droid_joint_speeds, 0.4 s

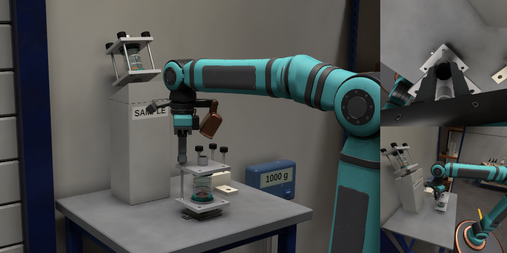R joints -28 -9 103 0 86 130, 503 233 162, 0 0 -100, 98 -21 0, 25. Camera -888 584 529, 95 -25 -19, -26 -97 1

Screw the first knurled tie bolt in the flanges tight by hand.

[0.00, 0.00, 0.00, 0.00, 0.00, 1.18, 1.00]
